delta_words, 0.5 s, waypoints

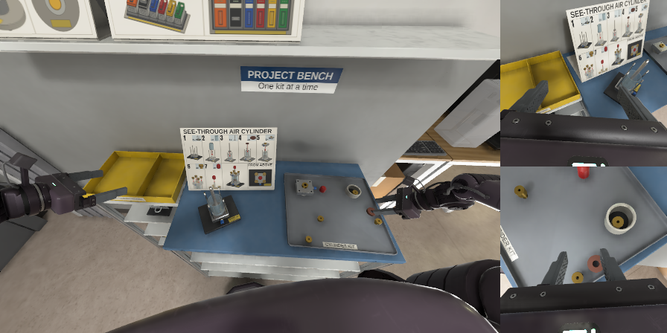R 518 616 314, -43 86 28, 55 0 84, 51. L -405 393 276, 42 57 70, 86 0 -51, 110. Base. Camera 704, 0 76 65, 100 0 0

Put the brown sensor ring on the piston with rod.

R right 43 down 12 away 2 tipaway 0 L right 0 tipaway 0 B500500500
